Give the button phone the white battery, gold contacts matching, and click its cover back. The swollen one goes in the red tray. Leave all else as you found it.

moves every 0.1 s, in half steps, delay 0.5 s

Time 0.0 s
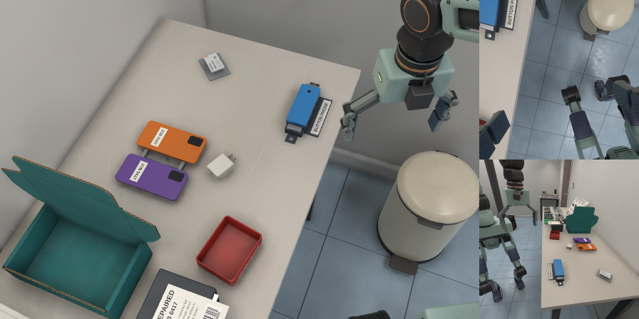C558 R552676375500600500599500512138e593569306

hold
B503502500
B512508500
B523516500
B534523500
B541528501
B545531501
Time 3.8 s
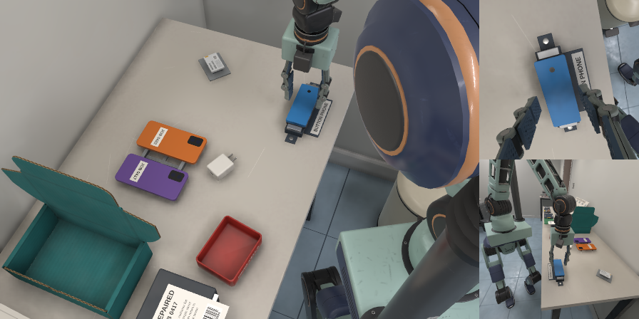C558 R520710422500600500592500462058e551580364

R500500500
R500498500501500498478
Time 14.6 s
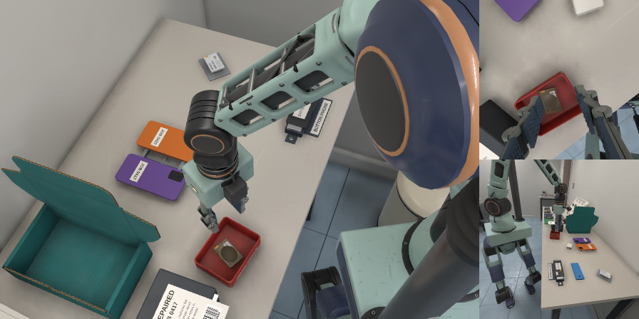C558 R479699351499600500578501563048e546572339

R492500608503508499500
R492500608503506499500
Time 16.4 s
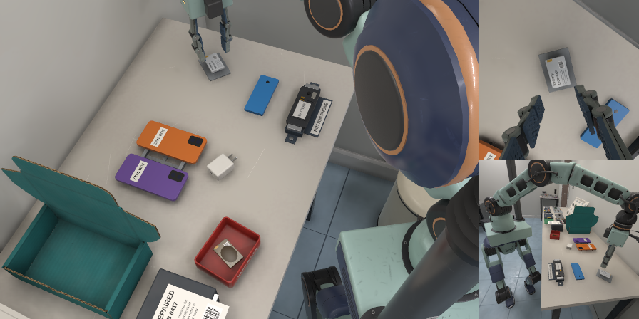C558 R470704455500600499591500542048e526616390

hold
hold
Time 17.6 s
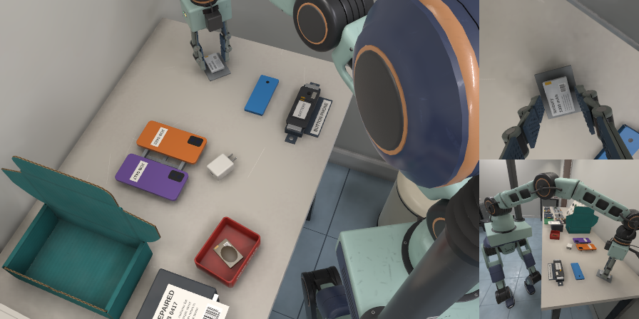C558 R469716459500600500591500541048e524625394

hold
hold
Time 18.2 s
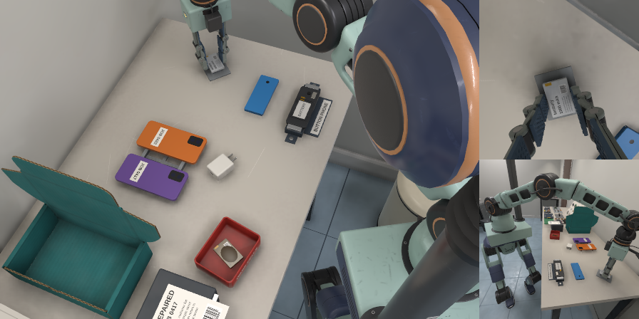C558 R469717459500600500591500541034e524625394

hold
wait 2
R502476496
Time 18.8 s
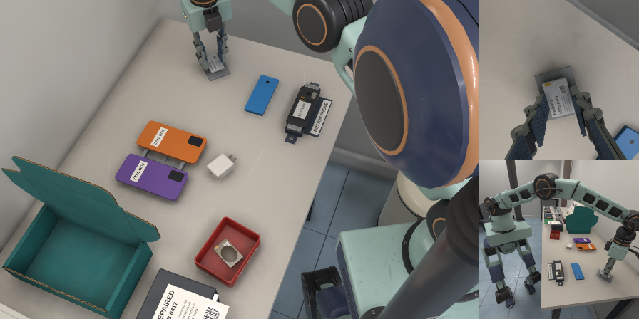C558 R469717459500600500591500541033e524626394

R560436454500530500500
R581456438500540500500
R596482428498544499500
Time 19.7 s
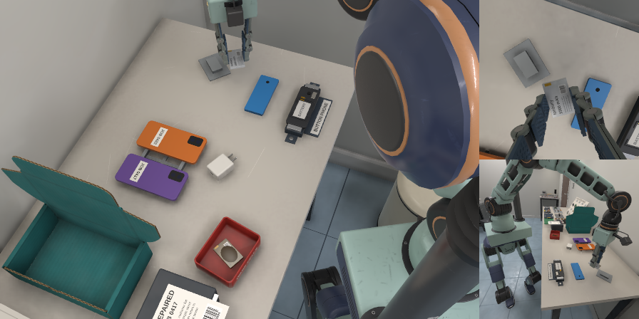C558 R486702446499600501599500513033e536598381

R552542459498520499500
R523544482498508499500
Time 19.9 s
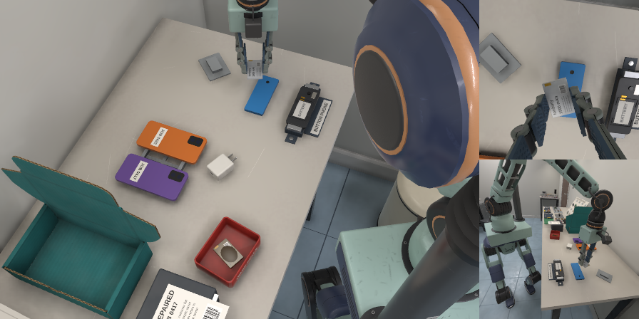C558 R496702438499600501600501495033e542589374

R506530496
R501510498
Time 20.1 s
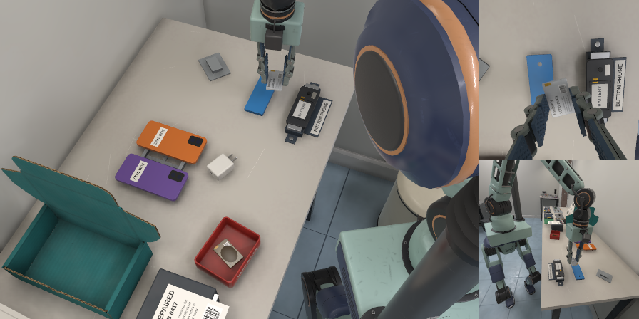C558 R508702429499600501598501478033e547582367

hold
hold
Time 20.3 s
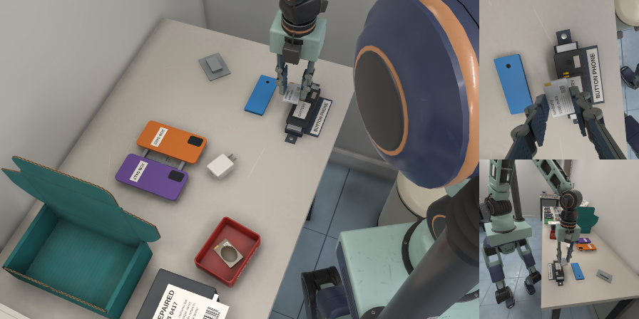C558 R516705423499600501594501465033e550579363

R499504502
R499508502
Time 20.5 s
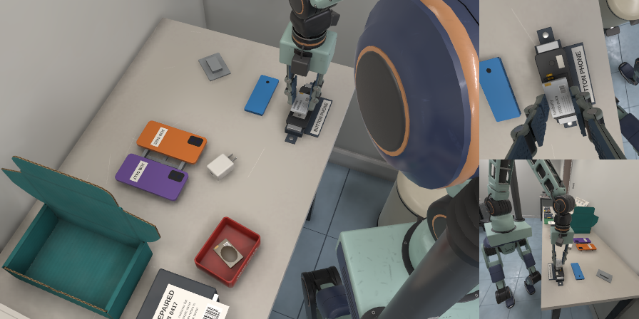C558 R519709420499600500592501462033e550579364

R499510502
R500508500
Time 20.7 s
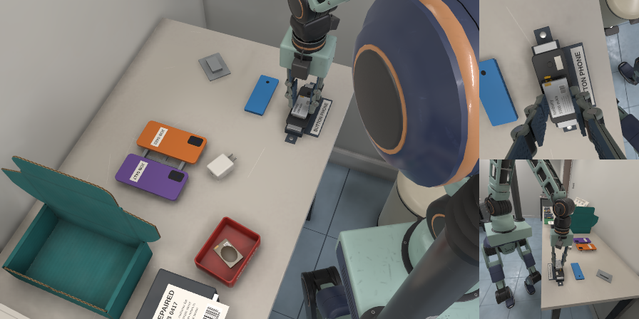C558 R520712420500600500592500461033e550580365

R500508500
R501510498
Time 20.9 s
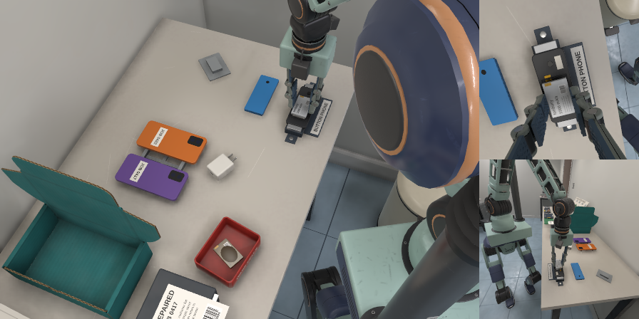C558 R519711420500600500592500462033e550580364

R501514498
R501518498
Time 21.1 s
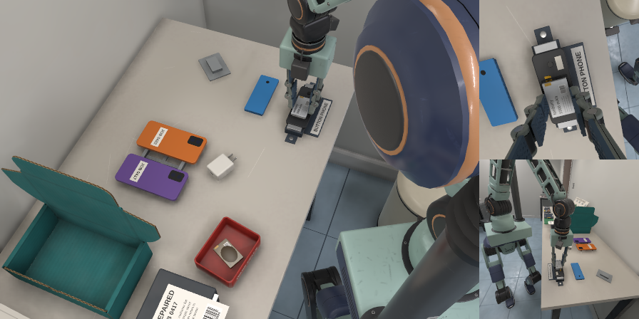C558 R519712420500600500592500462033e550580365

hold
R501518498
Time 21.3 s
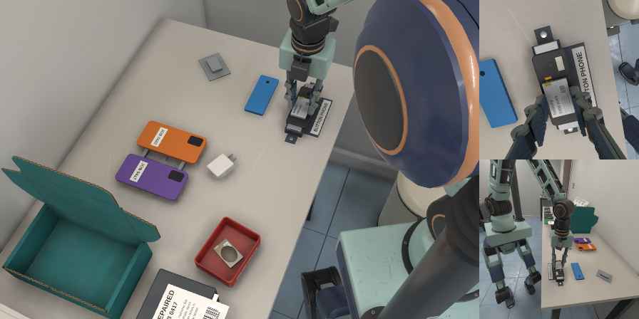C558 R519713420500600500592500462033e549581366

hold
hold
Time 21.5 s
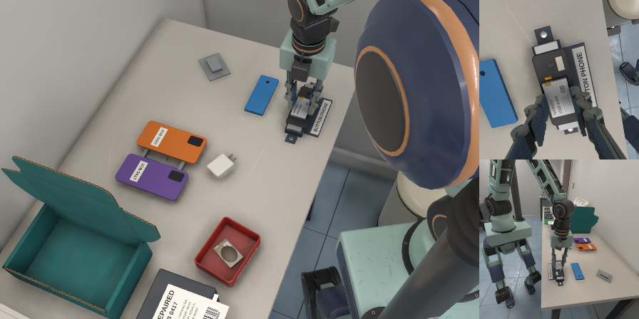C558 R519713420499600500592501462033e549581366

R500508500
R501502498
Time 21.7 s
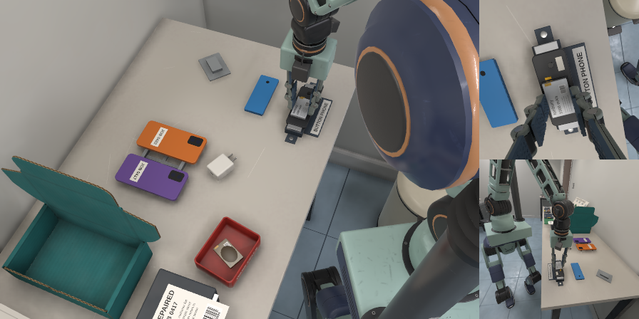C558 R519713420499600501592501462033e550581366

R501500498
R503502499
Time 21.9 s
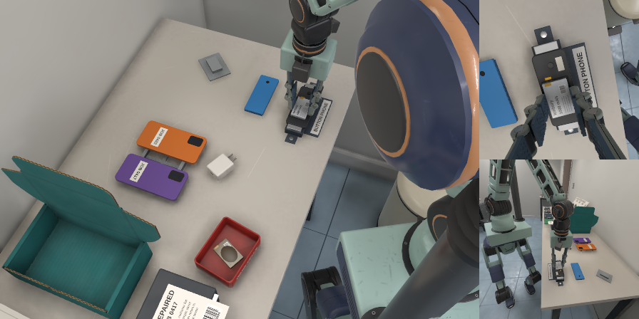C558 R519714420499600501592501462033e550581366

hold
R502506501
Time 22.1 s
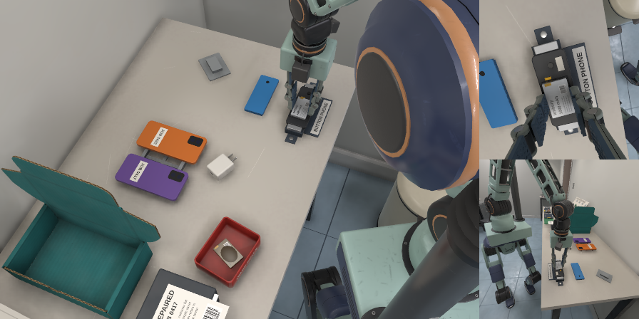C558 R519714420499600501592501462033e549581366

R500510500
R500516500
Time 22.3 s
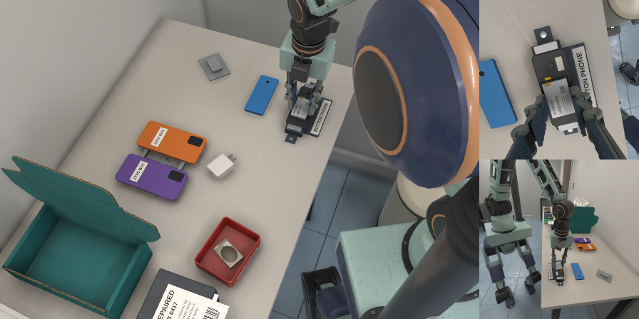C558 R519714420500600500592500462033e549581365

R500518500500498500500
R500516500
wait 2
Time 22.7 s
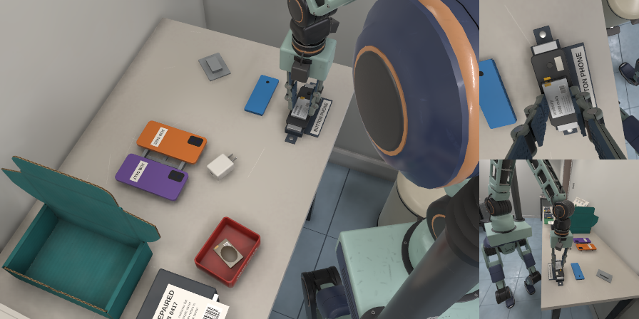C558 R520714420500600500592500462033e549581366

R500510500
R500504500
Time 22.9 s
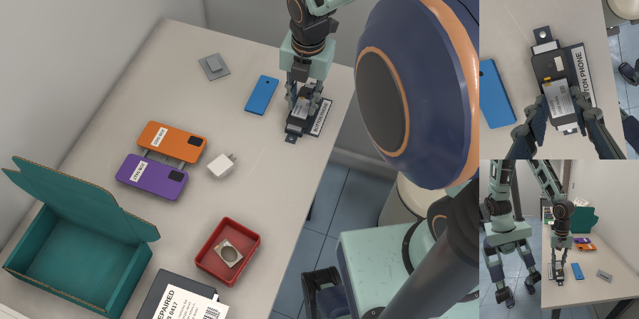C558 R520714420500600500592500462033e549581366

R500500500
R500498500
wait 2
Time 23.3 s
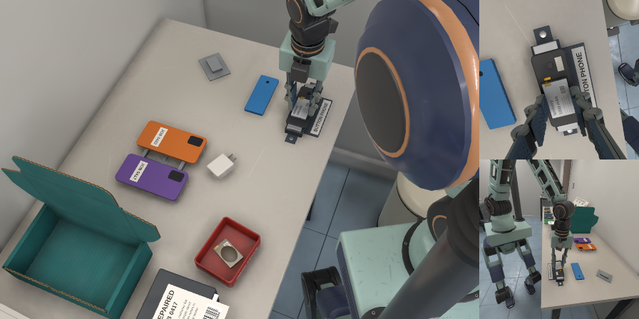C558 R519714420500600500592500462033e549581366

R500498500500500500515
hold
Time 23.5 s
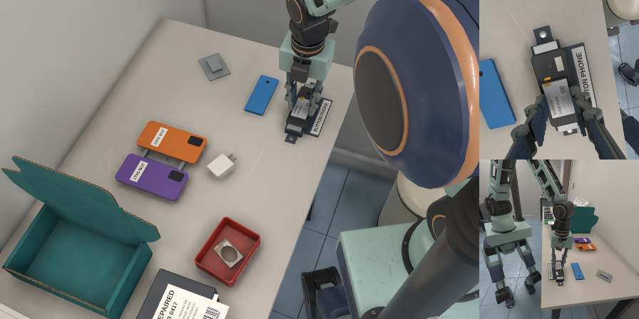C558 R519714420500600500593500462033e549581366

hold
hold
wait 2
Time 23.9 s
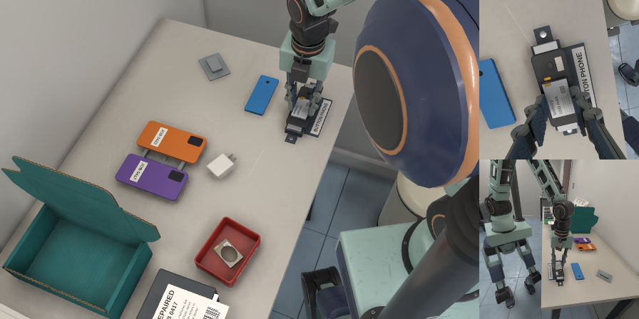C558 R519714420500600500593500462033e549581366

hold
hold
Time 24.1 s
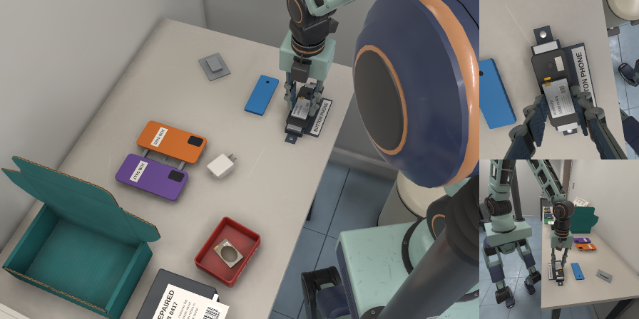C558 R519714420500600500593500462041e549581366

R490482506500500500510
R477468515
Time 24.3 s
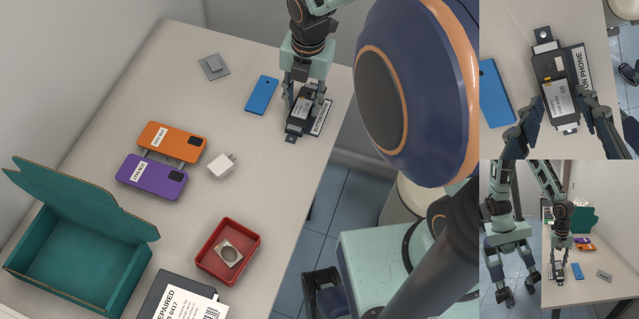C558 R519714420500600500593500462048e549581366

R451472533
R430486549
R420504555500502500500
R426518552
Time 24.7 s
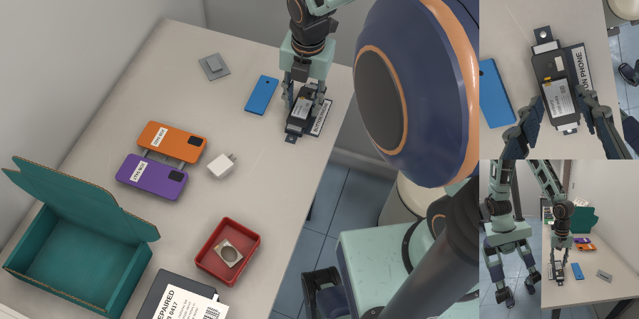C558 R519713420500600500593500462048e549581366

R448532536
R472538519
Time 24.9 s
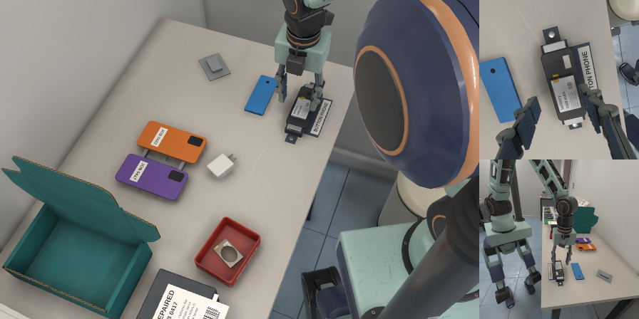C558 R516709423500600500593500462058e549580365

R489524508
hold
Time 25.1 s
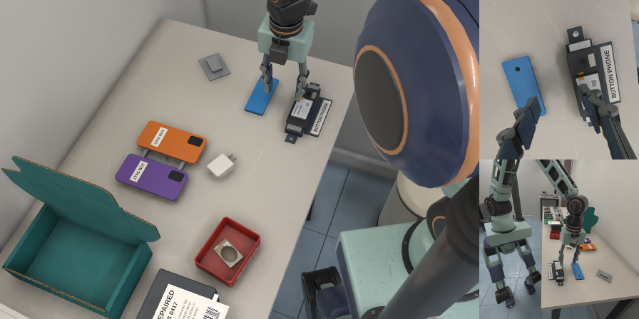C558 R507708429500600500593500462058e545583368

hold
hold
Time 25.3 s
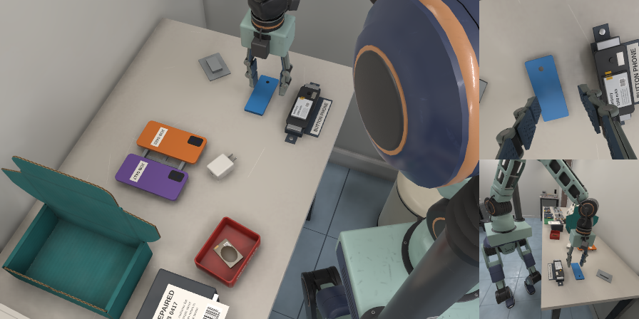C558 R501710433501600500592499461058e540589373

hold
hold
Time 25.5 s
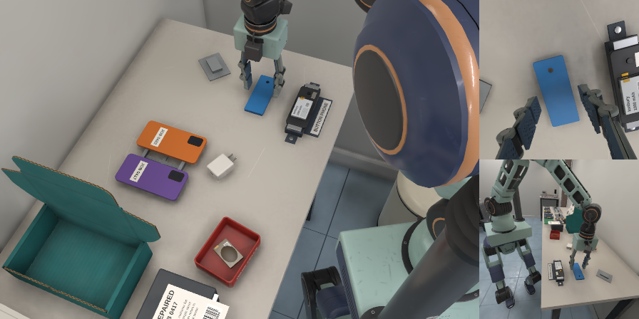C558 R497715435501600500592499461058e537592376

R500510500
R500518500
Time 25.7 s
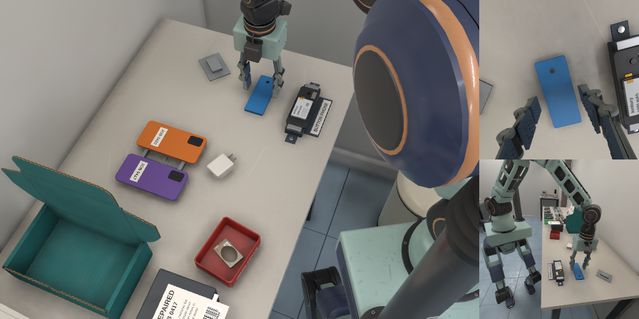C558 R497715435500600500592500461058e537593376

R500522500
R500518500
R500512500
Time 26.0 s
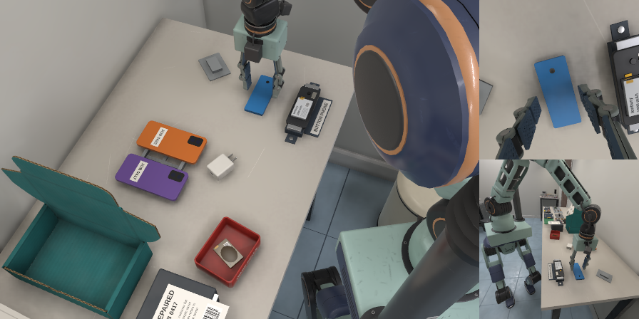C558 R497715435500600500592500461058e537593376

R500506500
hold
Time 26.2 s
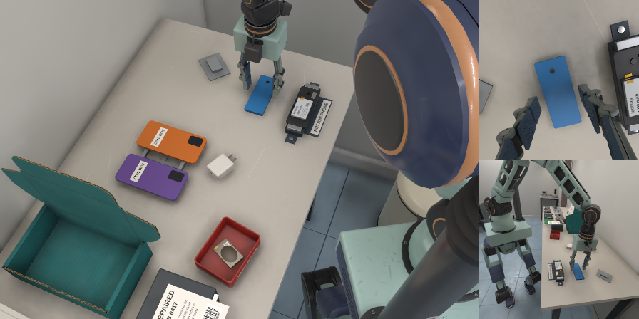C558 R497715436500600500592500461058e537593377

hold
R500500500500500500478
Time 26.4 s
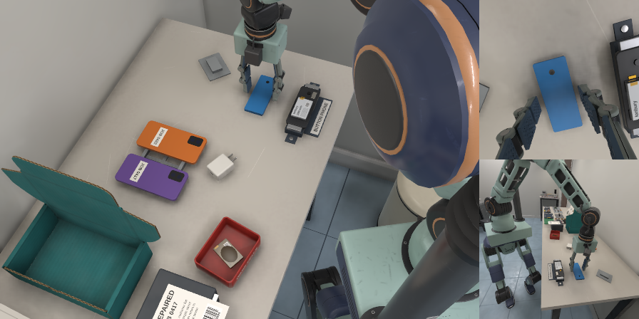C558 R497718435500600500592500461058e536594377

hold
hold
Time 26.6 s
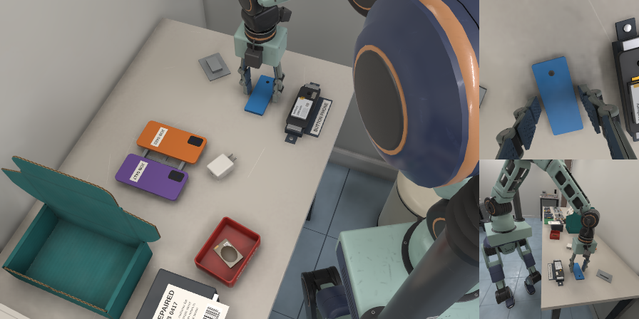C558 R497720435500600500592500461058e536595378

hold
hold
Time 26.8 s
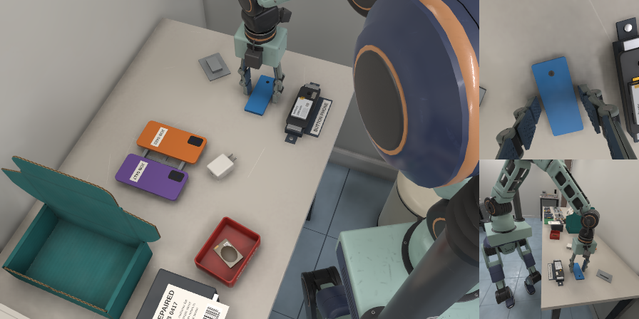C558 R497720435500600500592500461058e536595378

hold
hold
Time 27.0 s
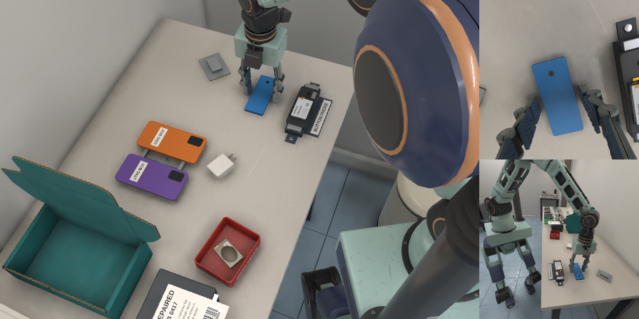C558 R497720435500600500592500461055e536595378

hold
R500474500
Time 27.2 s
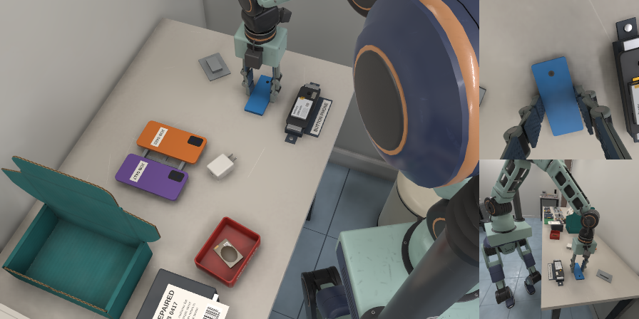C558 R497720435500600500592500461045e536595378

R506450496
R536444478
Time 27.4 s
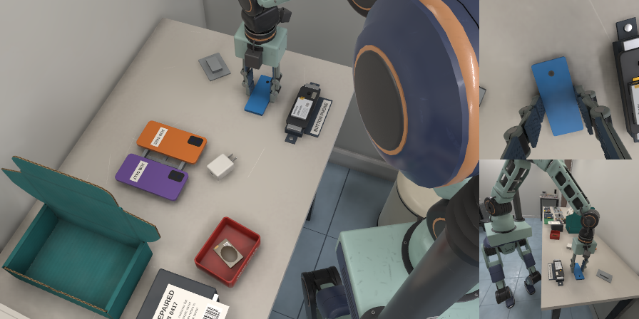C558 R497720435500600500592500461045e536595378

R568456461
R586476452
R586498452
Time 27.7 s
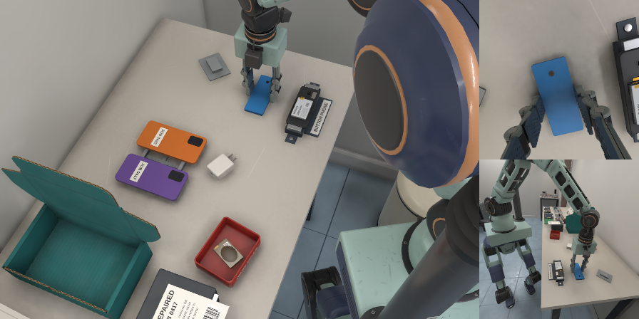C558 R497720435500600500592500461045e536595378

R567514462
R544518475
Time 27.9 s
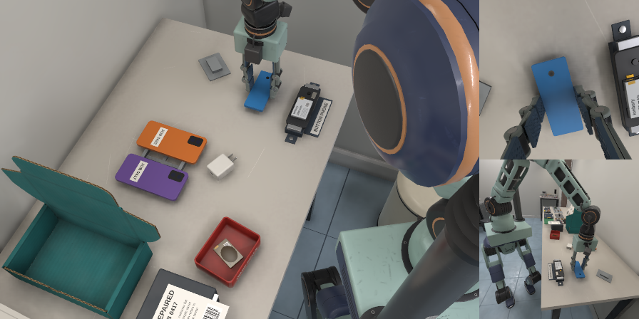C558 R497716436500600500592500461045e537592376

R522514489
R506504496498498499500
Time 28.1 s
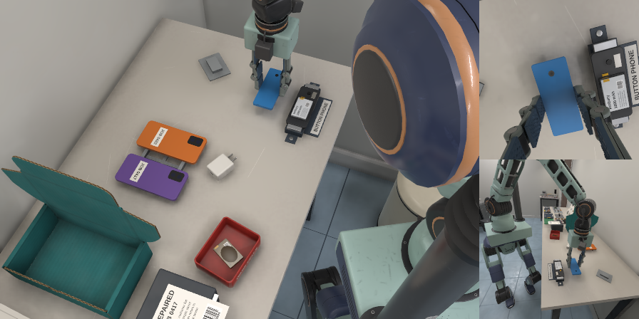C558 R505710431500600501592501462045e543586371

hold
hold
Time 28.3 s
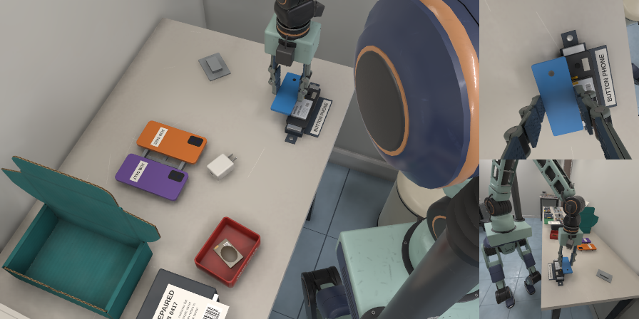C558 R514709426499600501592501461045e548582366

R499506502
R501512503
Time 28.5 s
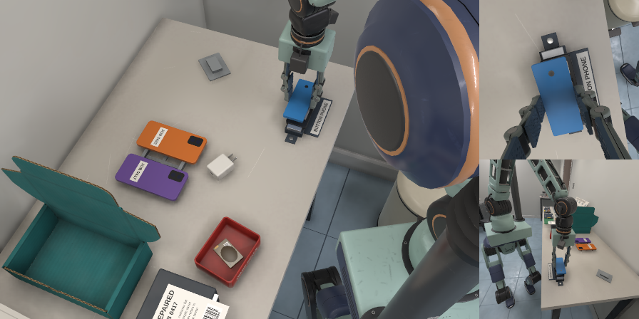C558 R519710423499600501592501461045e550580365

R501514503
R500514500
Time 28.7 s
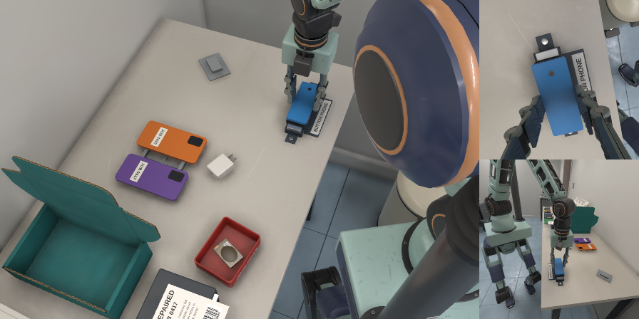C558 R521711422500600500592500462045e550580365

R500514500
R500520500
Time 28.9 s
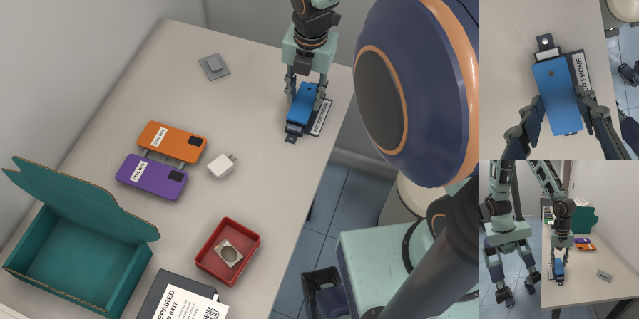C558 R521711422500600500593500462045e550580366

R500526500
R502532501
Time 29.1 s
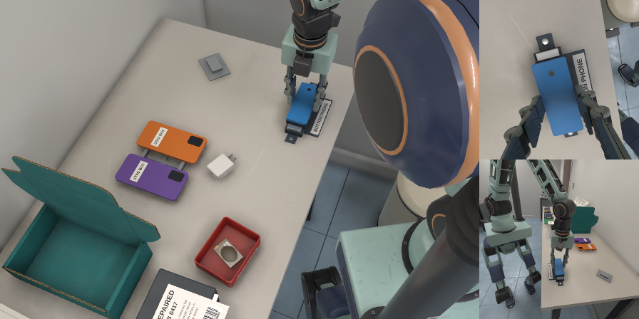C558 R521713423500600500593500462045e550581366

hold
hold
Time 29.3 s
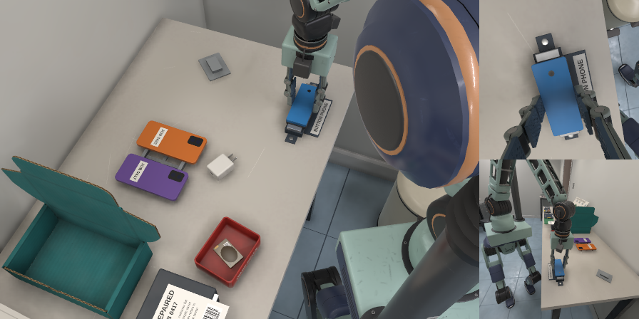C558 R521714423500600500593500462045e549581367

hold
R500522500
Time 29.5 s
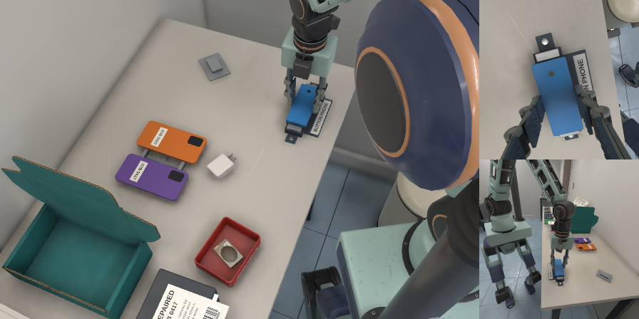C558 R521714423500600500593500462045e549582367

R500512500
R502504501
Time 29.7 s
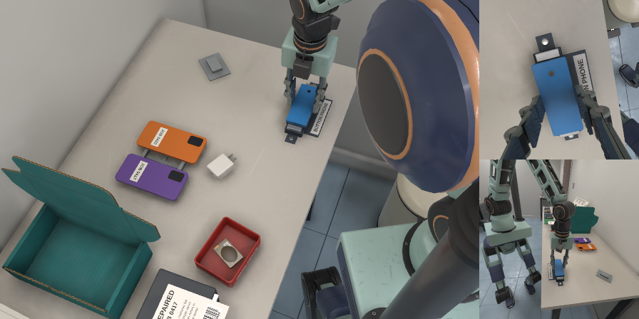C558 R521714423500600500593500462045e549582368

R502498501
hold
R500496500
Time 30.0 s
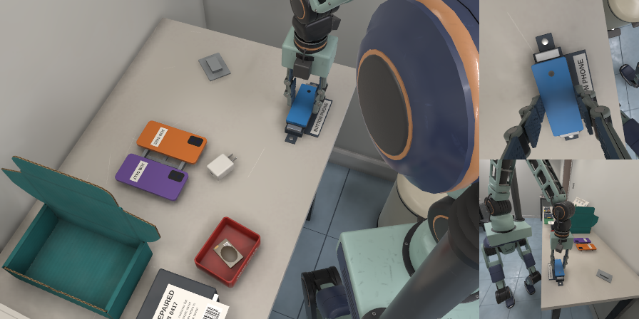C558 R521714423500600500593501462045e549582368

hold
hold
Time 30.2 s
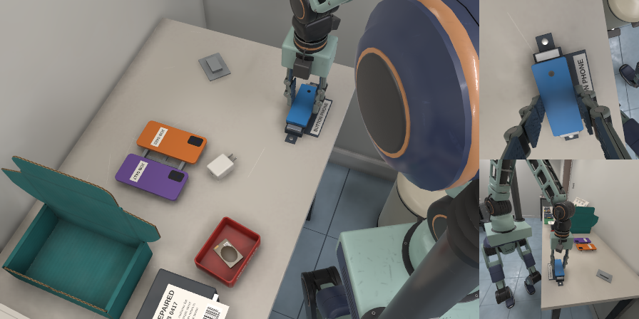C558 R521714423500600500593500462045e549582367

R502498501498500499513
R502496501
